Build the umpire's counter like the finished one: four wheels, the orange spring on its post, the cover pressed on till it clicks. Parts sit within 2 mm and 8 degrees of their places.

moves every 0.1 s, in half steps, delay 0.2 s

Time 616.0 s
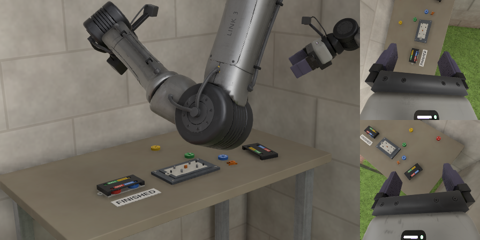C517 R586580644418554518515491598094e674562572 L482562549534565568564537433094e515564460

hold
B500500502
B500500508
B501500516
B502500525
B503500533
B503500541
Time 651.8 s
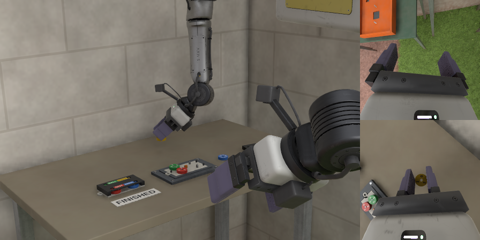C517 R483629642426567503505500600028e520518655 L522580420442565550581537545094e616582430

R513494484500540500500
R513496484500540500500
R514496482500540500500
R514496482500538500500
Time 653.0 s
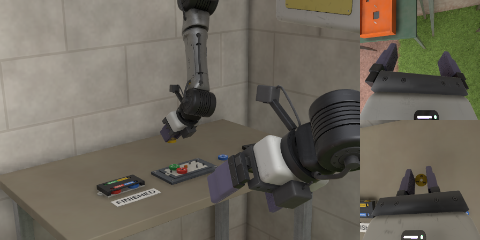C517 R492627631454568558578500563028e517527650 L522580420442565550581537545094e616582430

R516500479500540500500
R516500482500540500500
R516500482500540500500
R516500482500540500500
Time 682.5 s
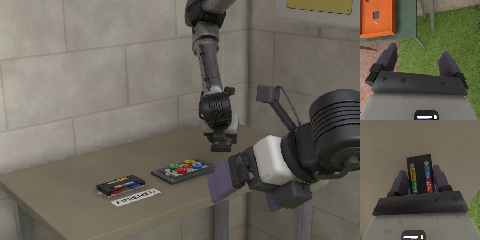C517 R531626620518568571597500475057e521538647 L522580420442565550581537545094e616582430

R440502460500540500500
R442504460500538500500e474516475
R443506463500536500500
R446510465500534500500
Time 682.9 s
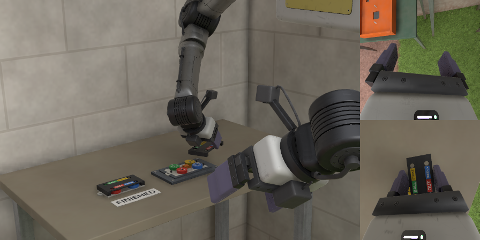C517 R519626612538568563586500449057e517541643 L522580420442565550581537545094e616582430

R453512469500532500500
R459514474500528500500
R466514478499522502500
R473516483499516502500
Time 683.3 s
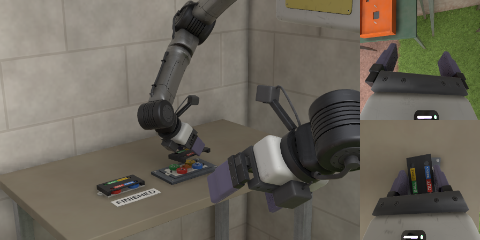C517 R508628605552568551570500429057e513545637 L522580420442565550581537545094e616582430

R483518489500510500500
R491516495500506500500
R497510496
hold
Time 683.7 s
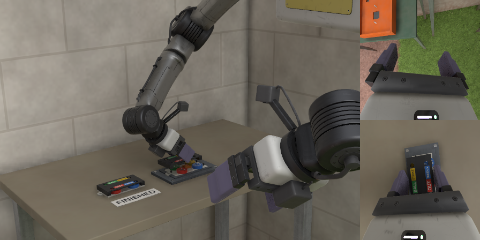C517 R502631601558568544561500421057e511549634 L522580420442565550581537545094e616582430

hold
hold
R512500506
R524502510
R526504511
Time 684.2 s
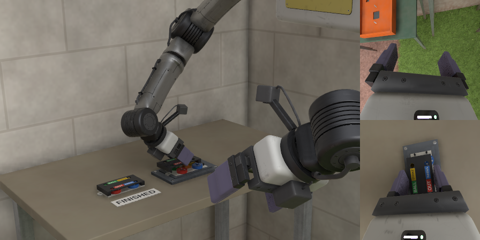C517 R502633601559568543560500420057e511550633 L522580420442565550581537545094e616582430

R518504505
R508506502
R502508501
R500508500
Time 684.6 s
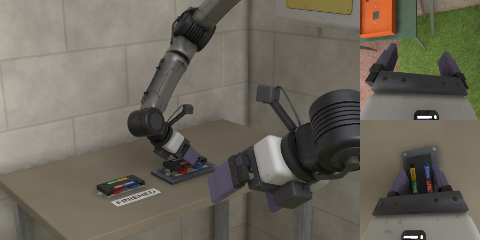C517 R506633602559568543560500420057e513549635 L522580420442565550581537545094e616582430

R500506500
R500506500
R500508500
R500508500
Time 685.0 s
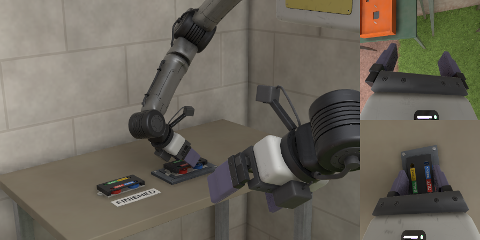C517 R506635603559568544560500420057e513550634 L522580420442565550581537545094e616582430

R500506500
R500504500
hold
hold
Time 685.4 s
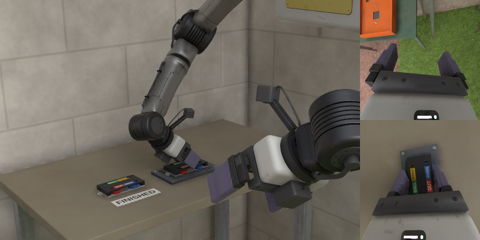C517 R506636603558568544560500420057e513550634 L522580420442565550581537545094e616582430

R500508500
R500514500
R501518498
R501520498
R501522498
R501520498
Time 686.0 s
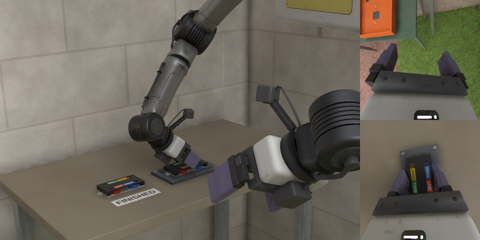C517 R506636603559568544560500420057e513551633 L522580420442565550581537545094e616582430

R501514498
R501508498
R501504498
R501502498
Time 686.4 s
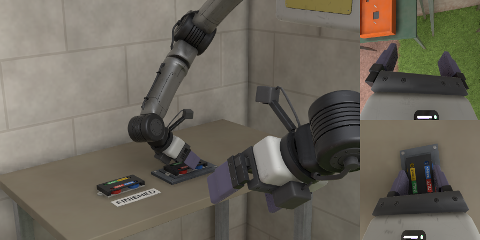C517 R506636603559567544560499420057e513551633 L522581420442565550581537545094e616582430

R500500500
hold
hold
hold
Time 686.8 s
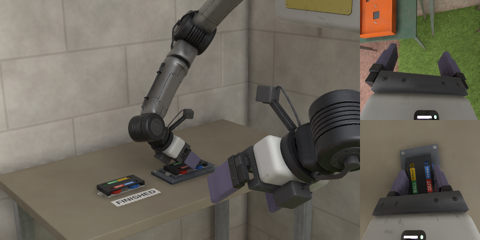C517 R506636603559568544560499420057e513551633 L522580420442565550581537545094e616582430

R500502500500500500512
hold
hold
hold
hold
